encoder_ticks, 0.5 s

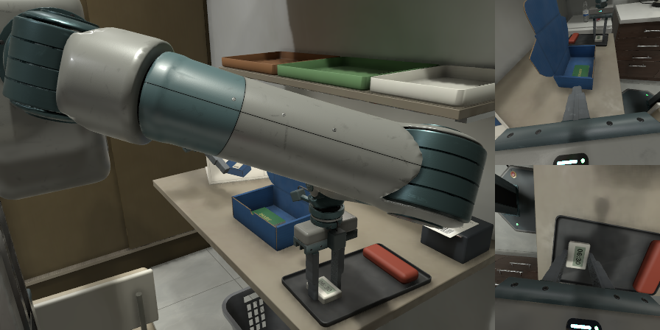R joints 70 40 -105 109 65 -70 -13, 505 -198 19, 0 0 -100, 100 -2 0, 49. L joints 55 75 -88 100 145 -36 -95, 524 330 126, 26 -78 -57, -95 -31 0, 0. Torso joints 909. Base. Camera 41 -753 581, 43 83 -35, 88 -48 -5
2846,2505,854,3289,2787,1253,1897,49,2671,2899,1044,3186,3692,1642,972,0,909,0,0,2048

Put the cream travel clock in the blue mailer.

2877,2503,870,3317,2817,1221,1904,44,2670,2899,1044,3186,3693,1642,972,0,909,0,0,2048
